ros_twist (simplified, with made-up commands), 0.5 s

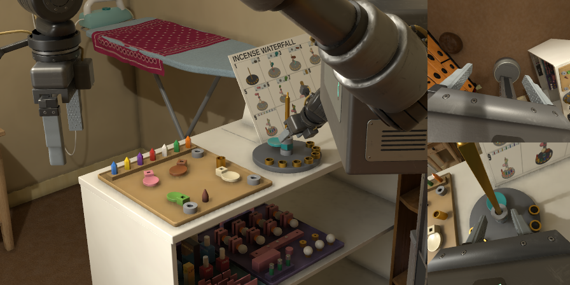R 145 -721 864, 38 -61 -70, -85 -53 0, 53. L 547 285 1301, 0 0 -100, 0 -100 0, 110. Camera 310 1188 1688, 3 -91 -40, -100 -2 -3

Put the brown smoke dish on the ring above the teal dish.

right_twist: {linear: {x: 0.104, y: 0.099, z: 0.031}, angular: {x: 0.13, y: 0.06, z: -0.33}}
right_gripper: {position: 0.050}
left_twist: {linear: {x: 0.000, y: 0.000, z: 0.000}, angular: {x: 0.00, y: 0.00, z: 0.00}}
left_gripper: {position: 0.110}
